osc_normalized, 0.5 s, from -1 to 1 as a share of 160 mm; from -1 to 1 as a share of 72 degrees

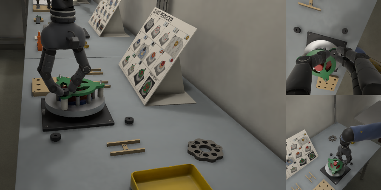R 433 -533 118, 0 1 -100, -99 11 0, 15, tips 0 -20 176, 15 18 178, -15 18 178. Base. Camera 141 -1259 450, 56 72 -41, 81 -58 8

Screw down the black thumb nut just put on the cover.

[-0.008, -0.016, 0.000, -0.004, 0.001, -0.705, 0.99, 0.000, 0.000, 0.000, 0.000, 0.000, 0.000, 0.000, 0.000, 0.000, 0.000, 0.000, 0.000]
